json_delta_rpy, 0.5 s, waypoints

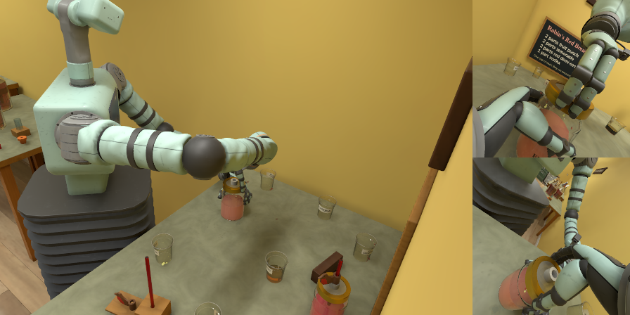R 432 -107 124, 0 0 -100, -43 90 0, 66, tips 8 0 104, 20 78 106, 4 79 106. L 433 -112 70, -39 -89 -23, -92 40 0, 71, tips 12 6 104, 18 -78 105, 4 -79 106. Camera 240 -990 759, 19 84 -51, 98 -19 5

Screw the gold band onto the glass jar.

{"right": {"position": {"x": 1.4, "y": 0.5, "z": -1.3}, "rotation": {"roll": 0.0, "pitch": 0.1, "yaw": 0.0}, "grip": 0.65, "thumb": {"thumb_x": 15.7, "thumb_y": 32.9, "thumb_z": -3.1}, "index": {"index_x": -5.0, "index_y": -20.5, "index_z": -0.2}, "middle": {"middle_x": -1.2, "middle_y": -9.8, "middle_z": -0.2}}, "left": {"position": {"x": 0.7, "y": 0.5, "z": -0.1}, "rotation": {"roll": 0.0, "pitch": 0.1, "yaw": 0.0}, "grip": 0.71, "thumb": {"thumb_x": 3.8, "thumb_y": -32.0, "thumb_z": 1.9}, "index": {"index_x": -1.0, "index_y": 24.5, "index_z": -1.6}, "middle": {"middle_x": -0.2, "middle_y": 13.4, "middle_z": -1.3}}}
